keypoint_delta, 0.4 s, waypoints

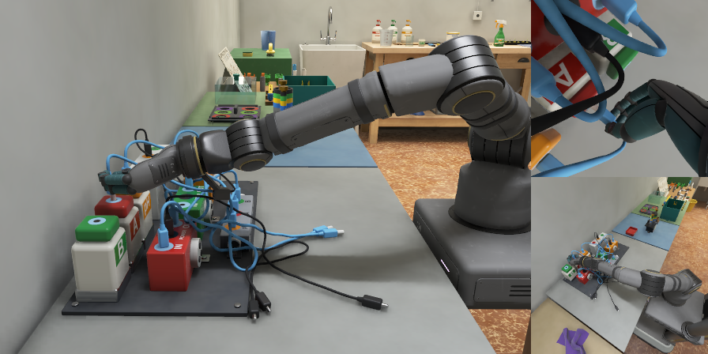R -234 257 726, -84 18 52, -51 8 -85, 7, tips 12 29 104, 17 50 105, 3 46 104. Base. Camera 415, 0 33 94, 100 0 0

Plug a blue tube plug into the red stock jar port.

R500492500497500494504499506t501515494i500489496m500497499
